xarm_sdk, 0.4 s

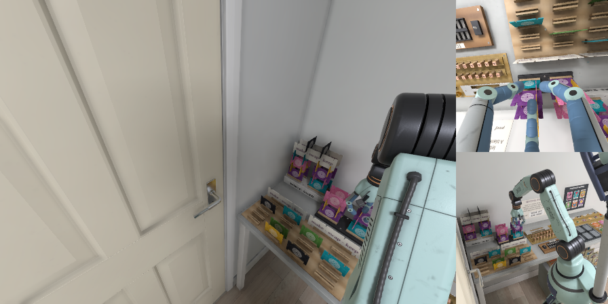R 156 -477 197, -4 -5 -100, 89 -46 -1, 30, tips 0 -24 146, 20 12 147, -20 12 146. Base. Camera 47 161 744, 70 -45 -55, -54 -84 0
arm.set_servo_cartesian([155.6, -477.1, 197.5, -179.2, 3.5, 62.7])
arm.set_gripper_position(181)
arm.move_thumb(0.0, -23.5, 146.3)
arm.move_index(19.9, 11.5, 146.8)
arm.move_middle(-19.9, 11.5, 146.5)
base.move(0.0, 0.0, 0.0)

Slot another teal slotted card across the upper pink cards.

arm.set_servo_cartesian([143.7, -417.1, 165.3, -180.5, 4.9, 37.6])
arm.move_thumb(0.0, -23.3, 146.2)
arm.move_index(19.2, 11.5, 146.8)
arm.move_middle(-19.5, 11.6, 146.8)
